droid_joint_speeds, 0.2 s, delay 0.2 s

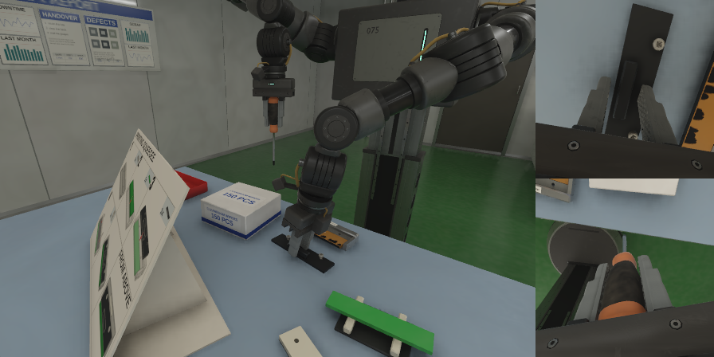R joints 122 33 -124 137 -60 8 -12, 386 -235 257, 0 0 -100, 34 -94 -1, 29. L joints 79 -6 -118 53 -51 15 55, 573 -24 22, -4 -22 -97, -98 17 0, 30. Torso joints 803. Base. Camera 1035 232 392, -75 -56 -36, -60 80 0

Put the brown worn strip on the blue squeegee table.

[0.00, 0.00, 0.00, 0.00, 0.00, 0.00, 0.00, 1.00, 0.17, 0.16, 0.16, 0.52, -0.25, -0.12, 0.24, 0.72, 0.000, 0.000, 0.000, 0.00]
